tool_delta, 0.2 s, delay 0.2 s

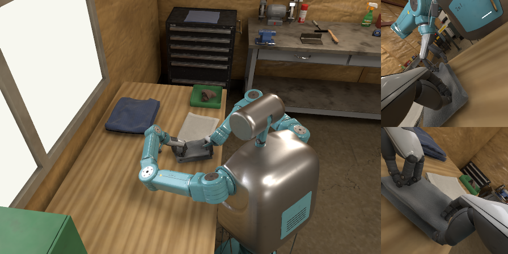R 109 1120 1138, 0 100 -1, -21 1 98, 40, tips 15 19 125, 21 74 126, 4 74 125. L -45 1131 1124, 17 98 4, -95 18 -26, 0, tips 15 -41 124, 21 -53 126, 4 -53 125. Base. Camera 1979, 0 64 77, 100 -1 0

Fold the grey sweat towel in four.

R501500503500500500494t500504500i500497499m500498500 L500501501500500500500t500501500i500500500m500500500
